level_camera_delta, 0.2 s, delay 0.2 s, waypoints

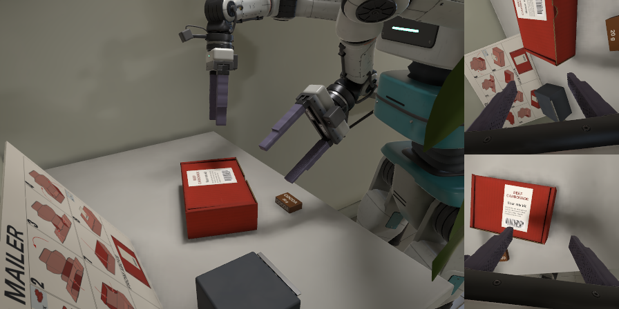R -43 272 791, -5 97 -22, -21 20 96, 100. L 93 303 600, -70 56 -44, 57 81 11, 90. Base. Camera 1256, -1 43 90, 100 2 0

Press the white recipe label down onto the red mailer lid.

done
